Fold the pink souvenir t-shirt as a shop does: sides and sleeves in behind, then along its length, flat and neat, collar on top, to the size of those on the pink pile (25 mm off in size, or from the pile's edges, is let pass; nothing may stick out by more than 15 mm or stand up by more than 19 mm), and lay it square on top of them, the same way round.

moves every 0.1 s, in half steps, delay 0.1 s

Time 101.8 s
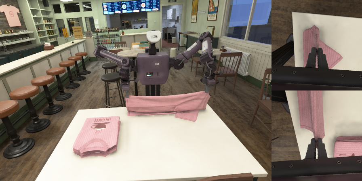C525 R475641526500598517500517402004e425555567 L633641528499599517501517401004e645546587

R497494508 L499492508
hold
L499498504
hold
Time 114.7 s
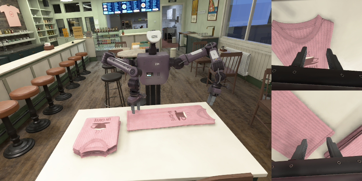C525 R492652487500600500437500423048e443565542 L631656506468594485490481402048e661570590

L425512503494506525500e518568502
L414508499494508525500e516570495
L402502497492510525500e511570487
L393496498492514525500e509570480
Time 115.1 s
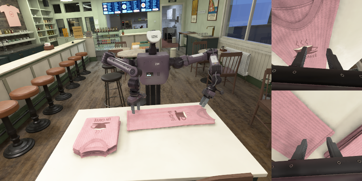C525 R492652487500600500437500423048e443565542 L615660505450585482491474404048e665583591

L384490502492520523500
L379484502493522521500
L375476507491524520500e494558449
L375470514490528518500e490544442
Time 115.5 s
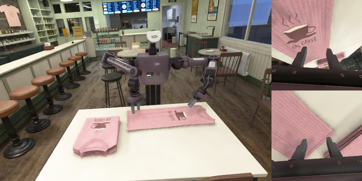C525 R492652487500600500437500423048e443565542 L590658505434574486483467407048e665597585

L375466522491530516500e484534434
L372460531489534513500e478528425
L380462538489534509500e474516424
L391466544488534504500e470506425
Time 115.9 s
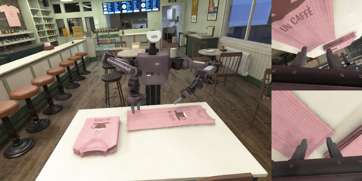C525 R492652487500600500437500423048e443565542 L563651509424565497467458415048e662605572

L401468552487536500500e466494425
L413474560486536498500e464482425
L425482562485534493500e461470432
L437490563487534489500e457458433
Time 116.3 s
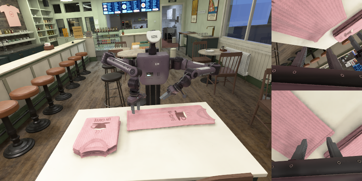C525 R492652487500600500437500423048e443565542 L541645520425565512447450431048e655604556

L452498562485532487500e456452443
L466504558484532484500e454448449
L478510554485530482500e454442455
L490516549485526480500e452436465
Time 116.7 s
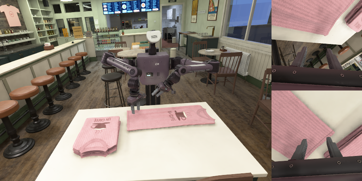C525 R492652487500600500437500423048e443565542 L530644533436574522427450453048e646593543

L501522542484524478500e459434472
L511524535484522478500e456434481
L521526526485518476500e456434487
L528526518485516476500e458434494
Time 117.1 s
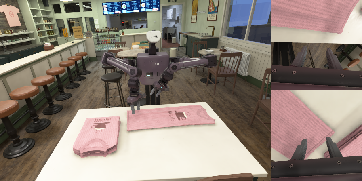C525 R492652487500600500437500423048e443565542 L530649542453585523413459474048e636579537

L532524511485514476500e458438499
L536522506485512476500e459440503
L539520502485510476500e464444507
L539516496486506479500e467450510
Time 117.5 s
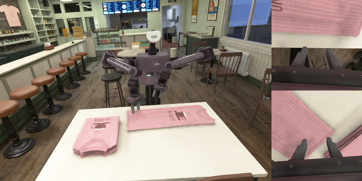C525 R492652487500600500437500423048e443565542 L537655544472595517404474488048e627565537

L540514494487504481500e470454513
L539510492489504482500e472458514
L537508491489504484500e474464515
L535506490490504484500e477468513
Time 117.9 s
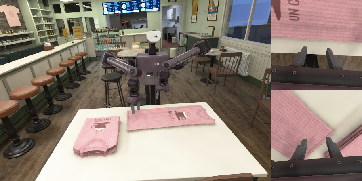C525 R492652487500600500437500423048e443565542 L545658543487599508401488494048e621554540

L530502493492502487500e479474512
L523500493493500489500e484480510
L519502494494500492500e487484506
L514500496e490490505
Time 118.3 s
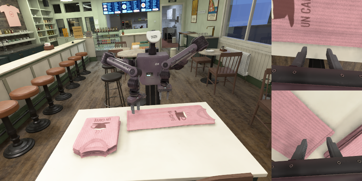C525 R491652487500600500437500423048e443565542 L552659540497600502400497496048e617548543

L509500499499500497500e495494503
hold
hold
hold
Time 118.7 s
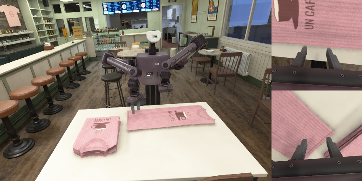C525 R492652487500600500437500423048e443565542 L554660539500600500400500496048e615546544

R512500502500502500500 L499500502
R528502503500506500500e527492490 L499504502
R547504503500510500500e541488484 L501508503
R565506502500514500500e550498476 L503512505
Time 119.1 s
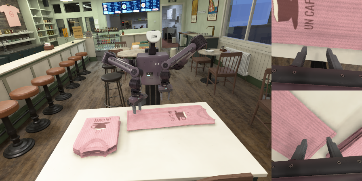C525 R495653487500600500434500425048e446564541 L553660539500600500400500496048e615547544

R583512502500518500500 L503516505
R596516504500522500500 L501520504
R598520503500524500500 L499522504
R596522504500526500500 L499522504
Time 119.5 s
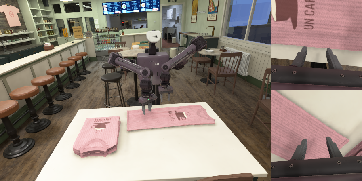C525 R514656487500600500424500435048e458565535 L554664540500600500400500496048e614548542

R591524505500526500500 L501522504
R585526505498526499500 L501522504498500499500
R577528504498526499500 L501524504
R570530504500526500500 L499522504
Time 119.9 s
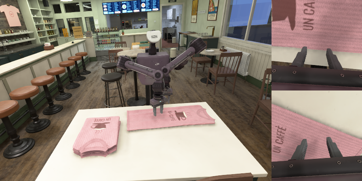C525 R534662488500600500412500452048e474571530 L554670540500600500400500496048e611551538

R562532504500526500500 L499522504
R555534506498526499500 L498524506
R547536505498526499500 L498524506
R540538507500526500500 L499522504
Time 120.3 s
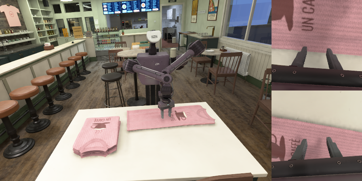C525 R548669488499600500405500470048e487578528 L554675541500600500400500496048e608554535

R532538506500526500500 L499520504
R525536506500524500500 L499520504e496522486
R517532506499520497500 L499516504e505528485
R511526506499514497500 L497512503e506526487
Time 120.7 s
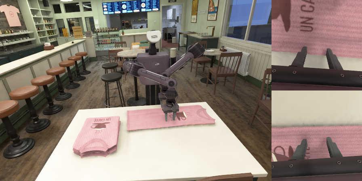C525 R555678489499600501401499489048e495586528 L554680541500600500400500496048e607558532

R505518504500510500500 L497508503
R501512503500508500500 L499506504
L499502502
R499500504
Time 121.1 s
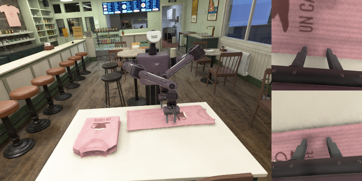C525 R556682489500600500400500496048e497589528 L554682542500600500400500496048e607562530

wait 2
L497500501
R498508499 L498508499
R499520497 L499516497
R501524498 L499516496
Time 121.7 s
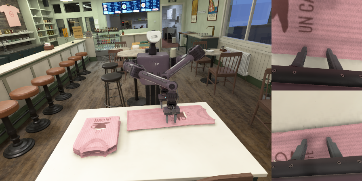C525 R556683489500600500400500496048e497590528 L554683541500600500400500496048e607562529

R499522496 L499510496
R498514499 L501504498
R497508501 L499504502
L497504501
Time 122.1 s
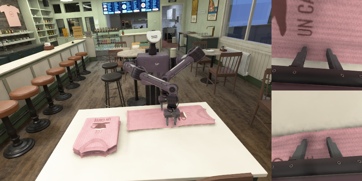C525 R557687488500600500400500496048e499593528 L554685540500600500400500496048e606564528

L498504499
R497504501 L500506500
L499506502
L497504501
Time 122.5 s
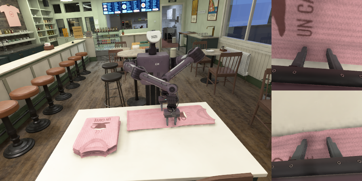C525 R557687488500600500400500496048e499593528 L554687540500600500400500496048e606565528

R497506503 L497504501
L499504502
R497504501500500500494 L499502502500500500494
hold
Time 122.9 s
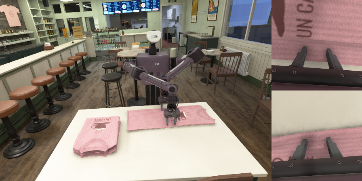C525 R557687488500600500400500496048e499593528 L554687540500600500400500496048e606566527

L499504502
hold
R497504503500500500492 L499502502500500500492
hold
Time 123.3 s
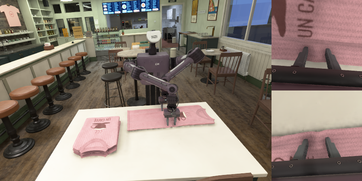C525 R557687488500600500400500496037e499593528 L554687540500600500400500496036e606566527

L497504501
hold
R499504504500500500492 L499502502500500500492
hold
hold
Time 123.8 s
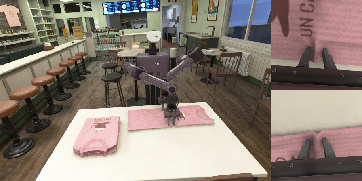C525 R557687488500600500400500497028e499593528 L554687540500600500400500496028e606566527

R497502503 L499504502
R497502503502500501492 L499504502500500500492
hold
R499504502
hold
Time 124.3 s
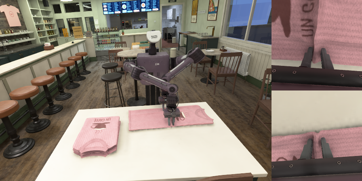C525 R556687488500600500400500497021e499593528 L554687540500600500400500496020e606566527

R499504504500498500492 L499502502500500500492
L499504502
R497504503500500500494 L497504501500500500494
hold
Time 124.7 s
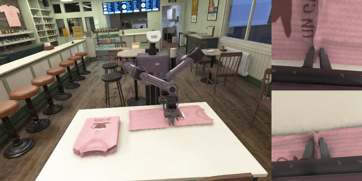C525 R557687488500600500400500496014e499593528 L554687540500600500400500496014e606566527

hold
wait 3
R499506502
hold
R497506503
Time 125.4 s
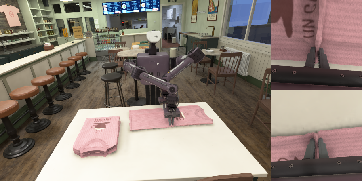C525 R557687488500600500400500496008e499593528 L554687540500600500400500496008e606566527

hold
hold
hold
hold
R497504503
hold
hold
hold
R497506503
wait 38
R497502503 L499502504
R497498503 L499498504e514512496
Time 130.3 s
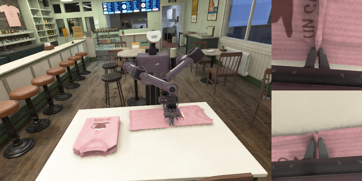C525 R557687488500600500400500496008e499593528 L554687540500600500400500496008e606566527

R499494502 L497492503e518516497
R499486502 L499486504e519510500
R499478504 L499480502
R497472503 L499476502
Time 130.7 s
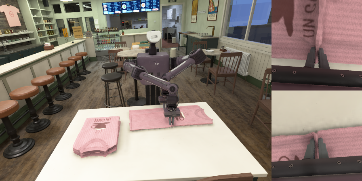C525 R557685488500600501400500496008e499592528 L554685540500600500400500496008e609568527

R497470503 L497470501
R497466501 L497466503
R497462503 L497460503
R497458503e501470504 L499458502
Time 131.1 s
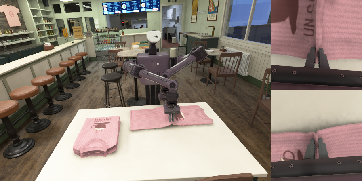C525 R557679488500600500400500496008e498588528 L554678540500600500400500496008e611564530

R499456502e502466507 L499458502
R499456502e504470508 L499458504
R499460504e504472508 L499460504
R497464501e503468509 L499464504
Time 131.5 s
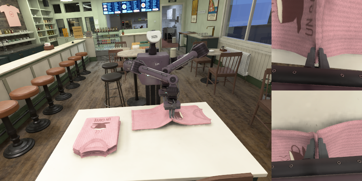C525 R557669488500600500400500496008e498581529 L554669540500600500400500496008e615559534

R497468501 L497470503
R497474503 L497474501
R497478503 L497478501
R497482501 L499482502
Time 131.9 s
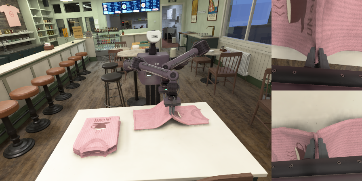C525 R557663488500600500400500496008e498576531 L554663540500600500400500496008e618555538

R497486501 L499486502
R499490504 L497492503
L497496503
hold
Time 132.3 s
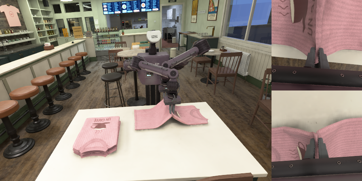C525 R557660488500600500400500496008e498574531 L554661540500600500400500496008e619554539

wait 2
R497500501498500499500
hold
R497498503 L497500501
hold
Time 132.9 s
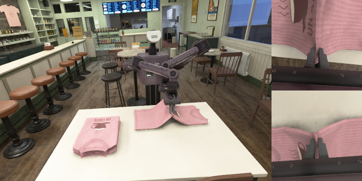C525 R556661488500600500400500496008e497574531 L554661540500600500400500496008e619554539

hold
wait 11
R499494504 L497494503e497492501
R499484504e506488502 L497484503e497484503
R497472503e506476502 L499472502e500474500
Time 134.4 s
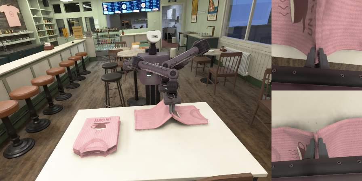C525 R556660488500600500400500496008e497574531 L554660540500600500400500496008e619553539

R497462503e504466499 L499462502e501464498
R497452501e504458501 L499454504e500458500
R497444501e506456502 L497446503e504456506
R497452503e504460501 L497452501e503460503
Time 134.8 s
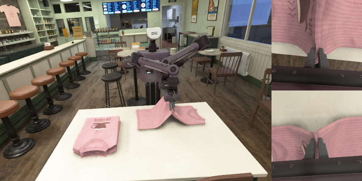C525 R556652488500600500400500496008e497566532 L554652540500600500400500496008e619545540

R499460504e504464499 L499460502e501464498
R499460502e504464499 L499460504e499462497
R497458501e504462499 L497458501e499460497
R497454503e504460501 L497454503e500460500
